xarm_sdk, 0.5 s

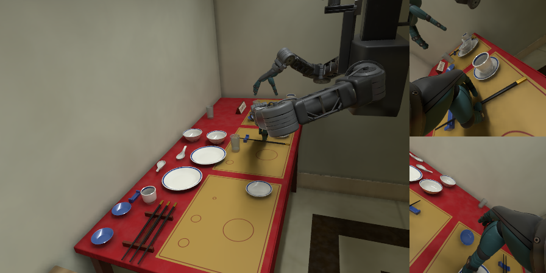R 470 -223 937, 0 0 -100, 100 0 0, 96, tips 15 -12 123, 21 106 124, 4 106 125, -13 107 122. L 423 34 777, 5 1 -100, -5 100 1, 7, tips 18 -31 106, 18 -63 108, 7 -43 74, -10 -40 66. Base. Camera 171 1278 1435, 38 -81 -44, -92 -38 -11
right.set_servo_cartesian([469.7, -222.5, 937.2, -180.0, 0.0, 90.0])
right.set_gripper_position(850)
right.move_thumb(15.0, -12.0, 123.1)
right.move_index(21.1, 105.6, 124.2)
right.move_middle(4.0, 106.3, 125.3)
right.move_ring(-12.5, 106.7, 121.6)
left.set_servo_cartesian([423.3, 34.1, 777.4, 179.7, 2.8, -177.0])
left.set_gripper_position(61)
left.move_thumb(17.5, -31.2, 106.4)
left.move_index(18.1, -62.7, 107.8)
left.move_middle(6.5, -43.5, 73.9)
left.move_ring(-10.0, -40.0, 65.9)
base.move(0.0, 0.0, 0.0)

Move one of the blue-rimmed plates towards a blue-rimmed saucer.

right.set_servo_cartesian([469.8, -222.4, 937.2, -180.0, 0.0, 90.0])
right.move_thumb(14.9, -12.0, 123.1)
left.set_servo_cartesian([423.6, 34.2, 808.4, 179.6, 2.7, -177.1])
left.set_gripper_position(63)
left.move_thumb(17.4, -31.3, 106.4)
left.move_index(18.2, -63.0, 107.9)
left.move_middle(6.5, -43.5, 74.1)
left.move_ring(-10.0, -39.9, 66.3)
